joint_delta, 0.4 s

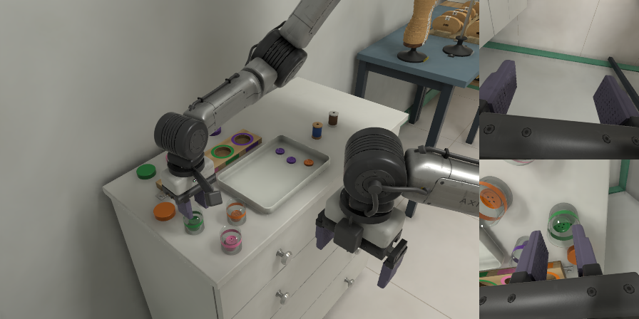R joints 18 27 -17 79 30 -90 102, 496 -352 66, 0 0 -100, 100 -3 0, 32. L joints 36 8 -60 88 34 -100 60, 449 -15 142, 0 0 -100, 0 100 0, 94. Torso joints 520. Base. Camera 823 136 618, -55 -57 -61, -69 72 -5

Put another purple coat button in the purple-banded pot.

R380542521656514481553500 L500500500500500501500500 B500500500
